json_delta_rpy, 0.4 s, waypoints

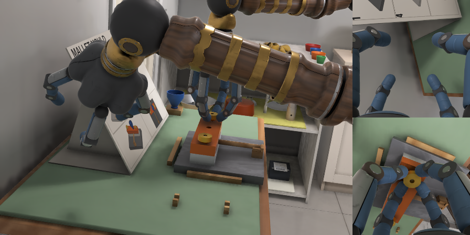R 622 -93 101, 0 1 -100, -99 13 0, 27, tips 0 -21 179, 23 -1 180, 1 25 180, -22 1 180. L 730 284 191, 59 -47 -65, -76 -60 -25, 99, tips 0 59 179, 59 0 179, 0 -59 179, -59 0 179. Camera 249 994 470, 38 -87 -32, -90 -42 8

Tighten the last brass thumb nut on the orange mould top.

{"right": {"position": {"x": -1.0, "y": -0.4, "z": -0.6}, "rotation": {"roll": -0.2, "pitch": -0.4, "yaw": -49.1}, "grip": 0.05, "thumb": {"thumb_x": 0.0, "thumb_y": 9.2, "thumb_z": -5.4}, "index": {"index_x": -14.5, "index_y": 1.0, "index_z": -8.0}, "middle": {"middle_x": -1.0, "middle_y": -14.4, "middle_z": -7.9}, "ring": {"ring_x": 15.0, "ring_y": -1.0, "ring_z": -8.0}}, "left": {"position": {"x": 0.3, "y": 0.1, "z": -0.2}, "grip": 0.51, "thumb": {"thumb_x": 0.0, "thumb_y": -0.2, "thumb_z": 0.0}, "index": {"index_x": 0.2, "index_y": -0.1, "index_z": 0.0}, "middle": {"middle_x": 0.5, "middle_y": -0.5, "middle_z": -0.1}, "ring": {"ring_x": -0.3, "ring_y": -0.2, "ring_z": 0.0}}}
